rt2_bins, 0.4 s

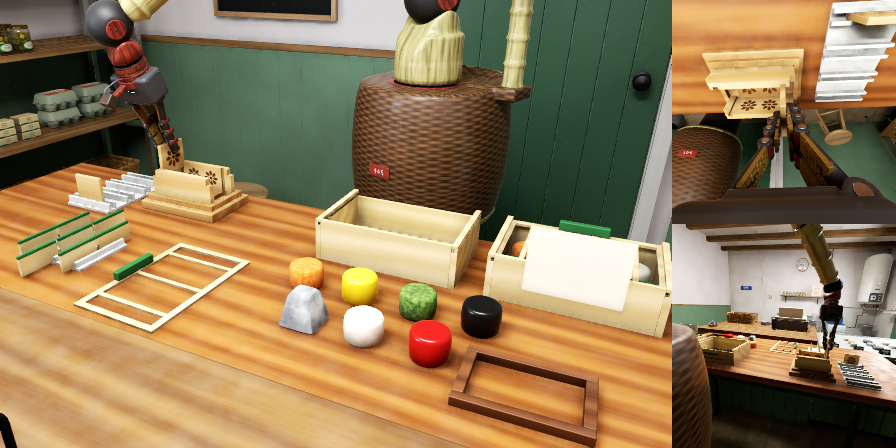R 579 -276 132, -39 -12 -91, 31 -95 -1, 7. Base. Camera 1177 797 472, -66 -63 -41, -69 72 0

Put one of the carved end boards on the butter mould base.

0 128 128 121 128 128 128 255 128 128 128
